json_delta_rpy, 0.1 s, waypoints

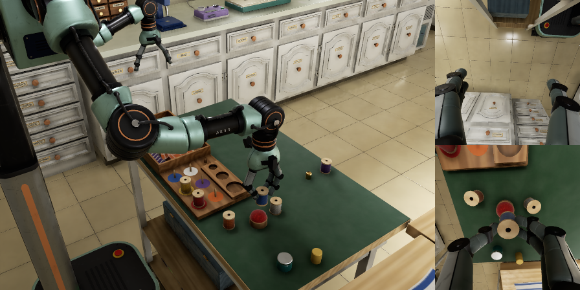R 416 -523 116, 0 -1 -100, 100 0 0, 24, tips 0 -21 145, 12 20 146, -12 21 147. L 505 337 162, 0 1 -100, -100 0 0, 126, tips 0 75 145, 12 -74 147, -12 -74 146. Base. Camera -117 -1169 827, 44 71 -56, 84 -54 -2

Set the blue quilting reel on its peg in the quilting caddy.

{"right": {"position": {"x": -17.5, "y": 67.3, "z": 3.6}, "rotation": {"roll": 0.5, "pitch": 0.2, "yaw": -0.4}, "grip": 0.08, "thumb": {"thumb_x": 0.0, "thumb_y": 11.6, "thumb_z": -4.3}, "index": {"index_x": 0.0, "index_y": -8.4, "index_z": -2.6}, "middle": {"middle_x": 0.0, "middle_y": -9.5, "middle_z": -2.6}}, "left": {"position": {"x": -0.4, "y": 0.3, "z": -0.3}, "rotation": {"roll": -0.4, "pitch": 0.2, "yaw": 0.0}, "thumb": {"thumb_x": 0.0, "thumb_y": 0.1, "thumb_z": 0.7}, "index": {"index_x": 0.0, "index_y": 0.1, "index_z": 0.1}, "middle": {"middle_x": 0.0, "middle_y": 0.1, "middle_z": 0.1}}, "base": {"forward": -0.1, "left": -0.1, "turn_left": 0.0}}
